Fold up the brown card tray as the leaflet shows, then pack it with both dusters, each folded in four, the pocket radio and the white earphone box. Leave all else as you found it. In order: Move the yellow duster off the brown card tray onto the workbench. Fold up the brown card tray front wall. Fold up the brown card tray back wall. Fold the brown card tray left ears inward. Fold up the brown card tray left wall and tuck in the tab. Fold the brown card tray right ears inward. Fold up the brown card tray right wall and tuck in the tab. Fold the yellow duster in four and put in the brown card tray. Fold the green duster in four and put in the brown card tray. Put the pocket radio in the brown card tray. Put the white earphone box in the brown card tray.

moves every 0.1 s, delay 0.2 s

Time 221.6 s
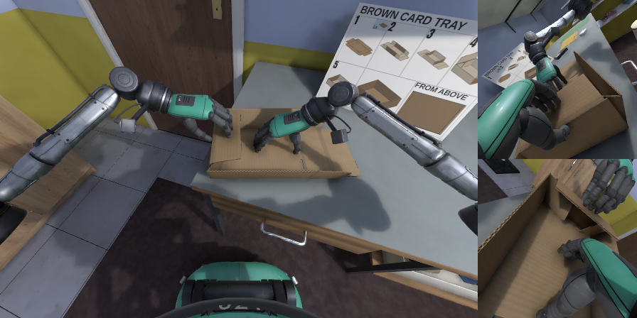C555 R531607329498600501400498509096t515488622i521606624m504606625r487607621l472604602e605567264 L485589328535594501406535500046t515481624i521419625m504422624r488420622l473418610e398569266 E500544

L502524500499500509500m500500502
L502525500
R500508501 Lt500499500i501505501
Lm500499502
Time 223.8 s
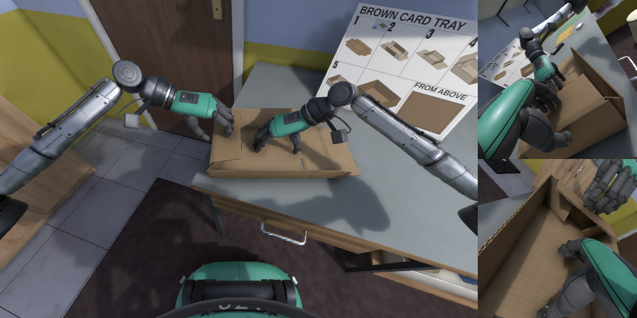C555 R531607330498600501400498509096t515489622i521606624m504606626r487607621l472604602e605568265 L485588329530595502405530500047t515484624i521421625m504424625r488421622l473419610e398568268 E500544

L501524500
L501521500498501505500t500501500m499491503
L501517500498501502500m499491503
L500511500499501499500i501508500m499490503r500499500l500499500
L499507500499500495500e496502495
L499504500499500492500i501507500m499489503e496503493
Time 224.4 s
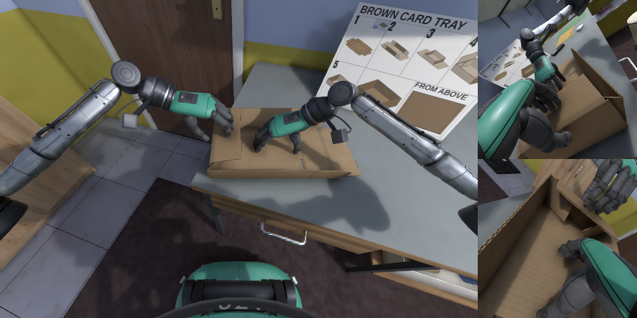C555 R531607329499600501400499508096t516489622i521606624m505606625r487607621l472604602e605567264 L485588328533594501406533500048t515485624i521421626m504423625r488421622l473419610e398568266 E500544

L498503500499500490500i500504500
Rm499499500 L496503500500501488500t500501500i500501500m500500499
Rm498499500 L495504500500501486500i500499500m501506498
L495504501500500486500t500502500i500496500m501506498r500498500l500498500
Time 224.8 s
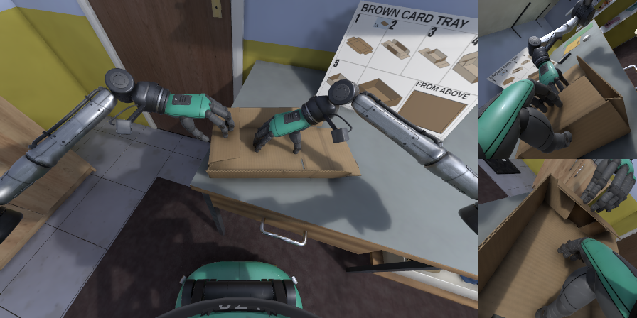C556 R531607329499600500400499508096t516489622i521606624m505606625r487607621l472604602e605567264 L484588327547588500412547500051t515485624i522426626m503412628r488420622l472418610e396571262 E500544

L493503501500500486500t500502500i500495500
L491501501500500486500t500501500i499495499m500502499r500499500l500499500
L489500501500500486500t500503500i499493499m500499499r500497500l500498500
L487499501500500487500t500501500i499495499m500500499r500499500l500499500
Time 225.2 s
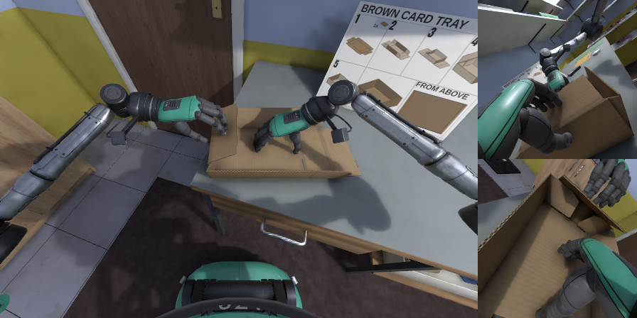C556 R531607329499600500400499508096t516489622i521606624m504606625r487607621l472604602e605567264 L482587327564577500423564500052t515487624i522422626m504418626r488419622l472416610e397576257 E500544

L484498500500501488500t500504500i500495500m500496500r500496500l500497500
Rm500500501 L482497500500501490500t500502500i500498500m500497500r500498500
L482498501499500493500t500504500i500497501m500496501r500497500l500497500
L484499501499500495500m500498500
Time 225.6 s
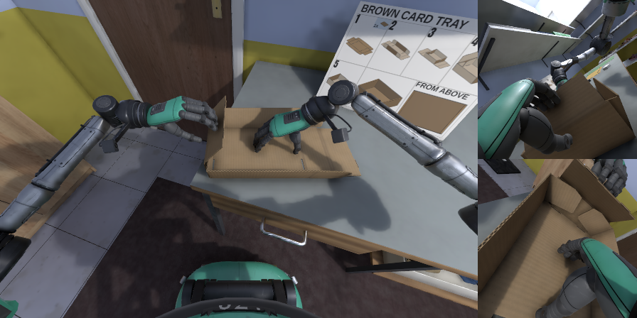C555 R531607329499600500400499508096t516489622i521606624m504606625r487607621l472604602e605567264 L476585327576565500435576501059t515490624i521416625m504416625r488415622l472413610e398579253 E500544

L488500501
L493501500e496496499
L496502501500500500500l500499500
hold
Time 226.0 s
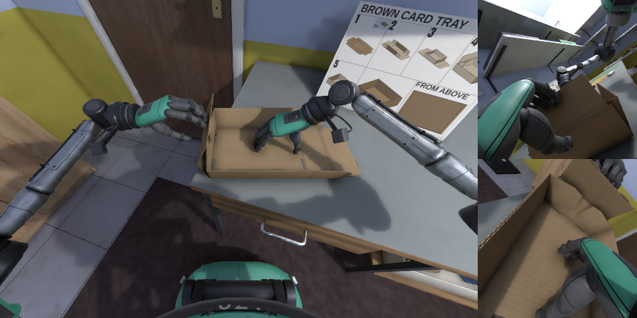C555 R531607329498600500400498509096t516489622i521606624m504606626r487607621l472604602e605567264 L471584327579562500438579500063t515492624i521414626m504414625r488414622l472412610e397579252 E500544

Ll501500500
Rt501504501m500500499
hold
Li500500499
hold
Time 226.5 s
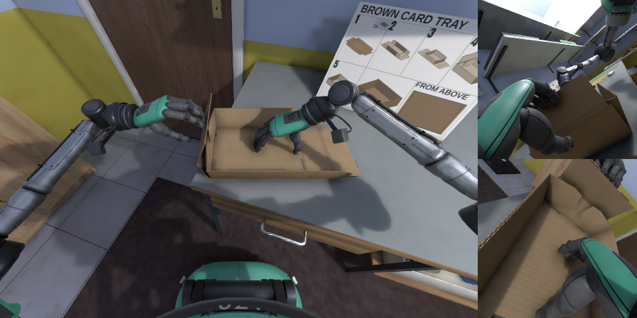C555 R531607329499600500400499509096t516489622i521606624m504606625r487607621l472604602e605567264 L470584328579562500438579500064t515492624i521414626m504414625r488414622l473412609e396579252 E500544

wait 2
Rm500500501
Li500500501
hold
Rm500501501
hold
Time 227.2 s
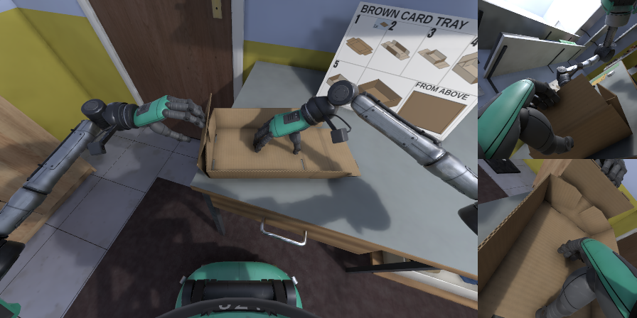C555 R531607329499600500400499509096t516489622i521606624m504606625r487607621l472604602e605567264 L470584328579562500438579500064t515492624i521414625m504414625r488414622l473412609e396579252 E500544

hold
hold
Rm500501500 Li501500500
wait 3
Li500500499
Rm500501500 Li499500499
Rt500504501m500501499
hold
hold
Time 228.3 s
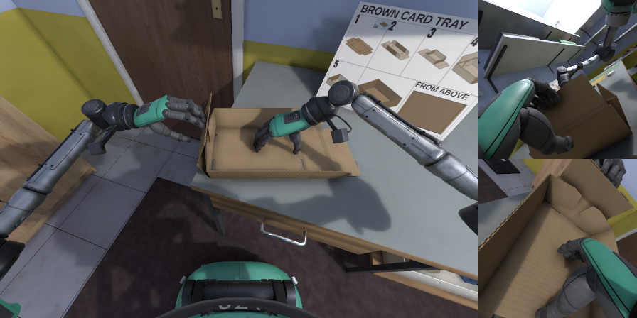C555 R531607329499600500400498509096t516489622i521606624m504606626r487607621l472604602e605567264 L470584328579562500438579500063t515492624i521415625m504414625r488414622l473412609e396579252 E500544

hold
hold
Li500500501
hold
hold
Li501499500
Rm500500501
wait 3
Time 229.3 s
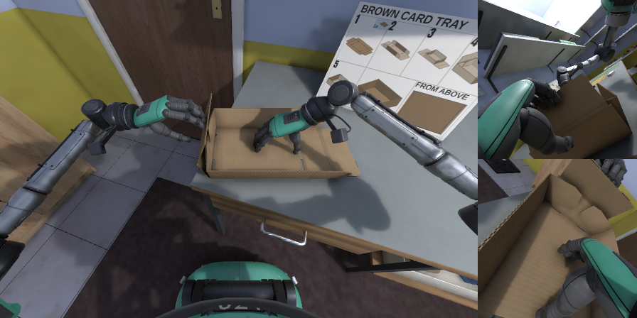C555 R531607329499600500400499509096t516489622i521606624m504606625r487607621l472604602e605567264 L470584328579562500438579500064t515492624i521414626m504414625r488414622l473412609e396579252 E500544

hold
Li499500500
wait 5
Rt500504501
Li500500499
hold
Rt499504501
Li500500501
Li500500501
hold
Rm500501500
hold
R500507499 L499502501
R500505499 L496502501i501500500
R500503499 L492503501
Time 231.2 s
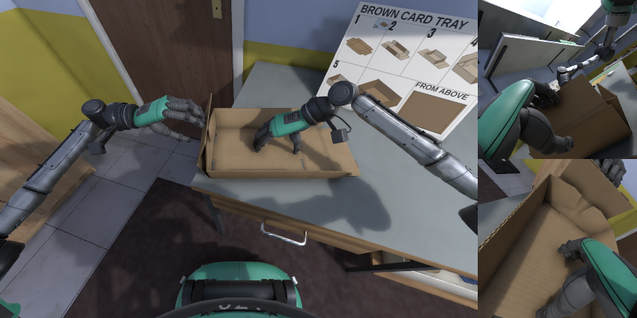C555 R531607329499600500400499509096t516489622i521606624m504606625r487607621l472604602e605567264 L470584328579562500438579500064t515492624i521414626m504414625r488414622l473412609e396579252 E500544

R500500499500501501500 L490503500
R500496499500502502500 L488503500500501500500
R500493499500504502500 L488503500i499500500
R501492501501508502500t500497500m500499500 L491503500
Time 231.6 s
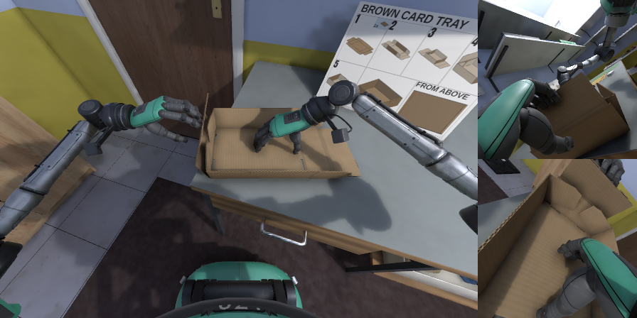C556 R531606328498600500401498510096t515491623i521606624m504607625r487607621l472604602e605567263 L467585327579562500438579500064t515492624i522414626m504414625r488414622l473412609e395578251 E500544

R502493502501511503500t500496500 L495503500
R502493502501514504500t500496500e511494489 L497502500
R502493503502516505500e512493488
R502494504502518505500
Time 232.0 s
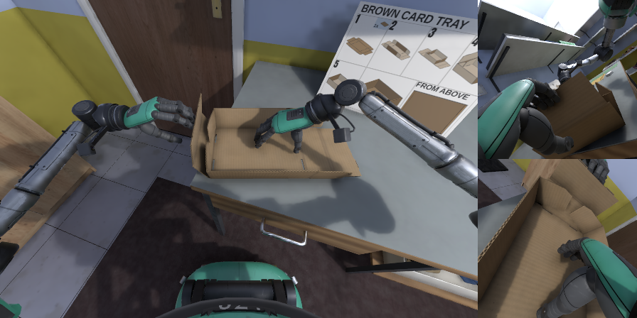C556 R531603329495600502403495522096t515489623i521606624m504606625r487607621l472604602e609566260 L464585328579562499438579500064t515492624i521414626m504414625r488414622l473412609e395578251 E500544

R503495504502518505500
R503494504502518504500
R502494503502518504500
R502494503502518505500
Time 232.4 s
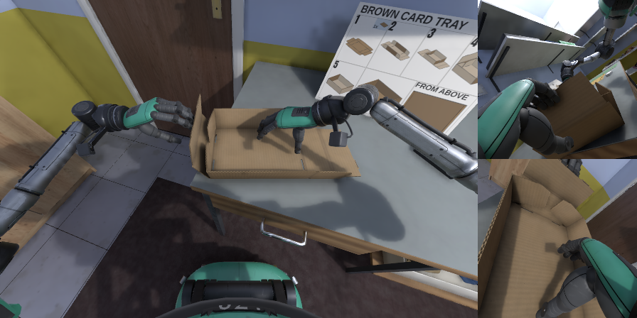C555 R532600331489599507412487545096t515488623i521606624m504606625r487607621l472604602e613564255 L463586328579562499438579500064t515492624i521414626m504414625r488414622l473412609e395578251 E500544

R502495504502518505500
R502495505503518504500
R502495506504518504500
R502496507505518504500
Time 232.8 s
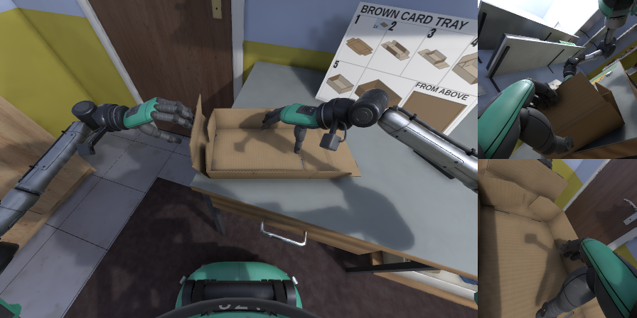C555 R532597333486598513428480566096t515488623i521606624m504606625r487607621l472604602e615563251 L463586328579562499438579501063t515492624i521414626m504414625r488414622l473412609e395578251 E500544

R501497507505517503500
R501497508505517503500
R501498509505518503500
R501498509506518503500
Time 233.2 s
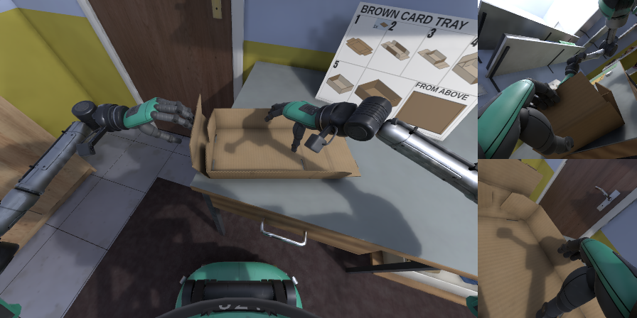C555 R533595336486596524447472580096t515488623i521606624m504606625r487607621l472604602e614567248 L463586328579562499438579501063t515492624i521414626m504414625r488414622l473412609e395578251 E500544

R501497509506518503500
R501497510506517502500
R501497513506516502500e483518506
R500499518505515502500e481516510
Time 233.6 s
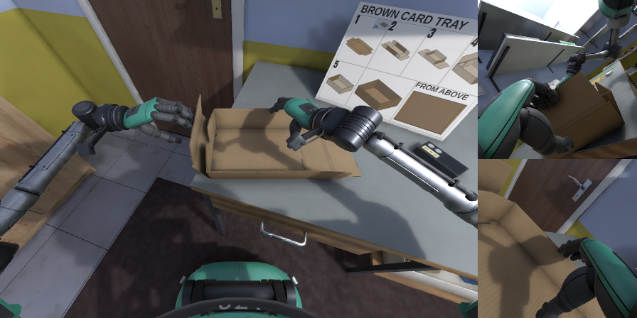C555 R534593341489593535471463588096t515488623i521606624m504606625r487607621l472604602e609575248 L463586328579562499438579500063t515492624i521414626m504414625r488414622l473412609e395578251 E500544

R499500521504514501500
R498503521503511501500
R499508518502508500500
R500514513502505500500
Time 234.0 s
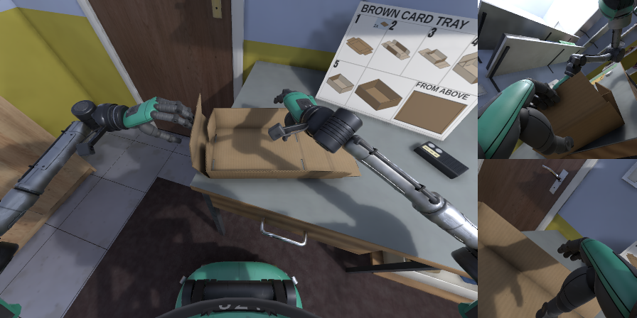C556 R534592348495590543490457590096t515488623i521606624m504606625r487607621l472604602e601581252 L463585328579562499438579500063t515492624i521414626m504414625r488414622l473412609e395578251 E500544

R500518507
R499519502
R500516501
R500513500
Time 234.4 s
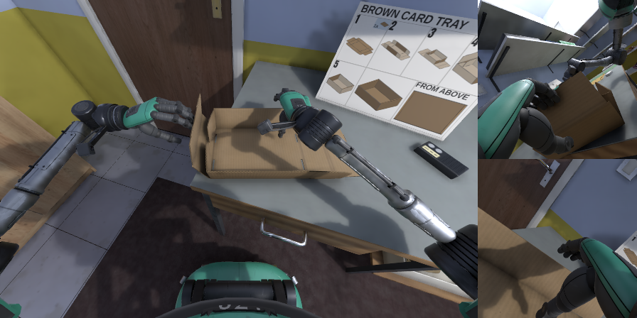C556 R534597353497589545496455589096t515488623i521606624m504606625r487607621l472604602e597584252 L463586328579562499438579500063t515492624i521414626m504414625r488414622l473412609e395578251 E500544

R500510500500501500500
R500509500
R500510500
hold
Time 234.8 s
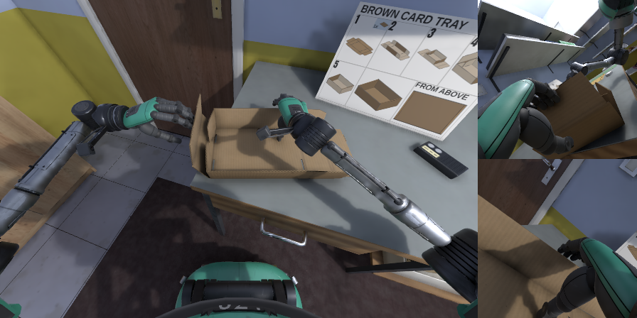C555 R534600354498589545496455589096t514489623i521606624m504606625r487607621l472604602e596585252 L463586328579562499438579501063t515492624i521414626m504414625r488414622l473412609e395578251 E500544

Rt501498500
Rt502497499
hold
Rt502498500i500498501m500498500r500498500l500499501
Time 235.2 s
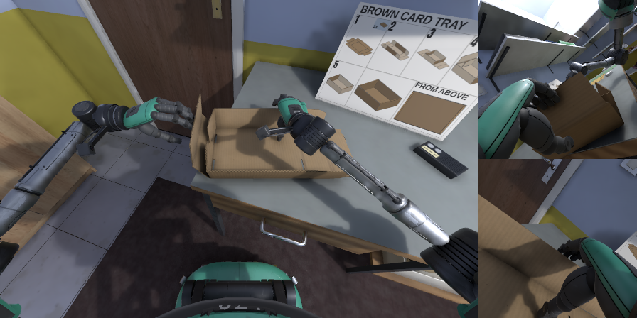C555 R534601353498590544496456590096t514490624i521606624m504606625r487607621l472604602e596585252 L463586328579562499438579501063t515492624i521414626m504414625r488414622l473412609e395578251 E500544

R500509499
R500510498t501501501i500497502m500497500r500496500l500498501
R501511498l500498501
R501511498t501502501i500496501m500497500r500497500
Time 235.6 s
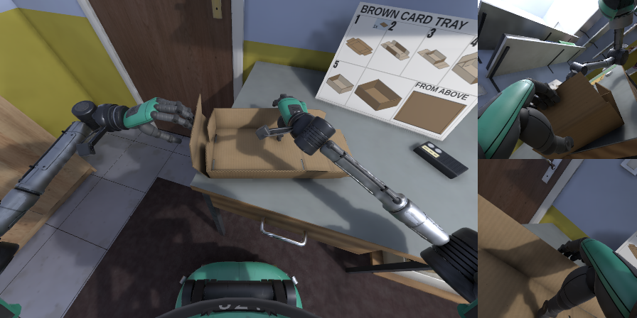C555 R534600353498590544496456590096t514490624i521604625m504605625r487605621l472604603e597585252 L463586328579562499438579501063t515492624i521414626m504414625r488414622l473412609e395578251 E500544

Rt501502501i500498501m500499500r500498500l500498501
R501511498t501514503i499494502m500497501r500496500l500496502
R501512498t502529503i499487503m500493501
R501512499t502542500i499479503m500490500
